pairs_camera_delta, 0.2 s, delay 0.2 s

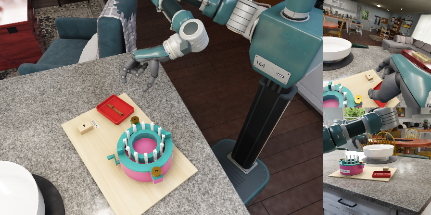R -80 -72 720, -39 84 37, -92 -38 -11, 33, tips 14 14 124, 15 80 125, 7 44 74, -10 41 66, -21 39 60. Base. Camera 721, -1 -66 -75

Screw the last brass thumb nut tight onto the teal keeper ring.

done
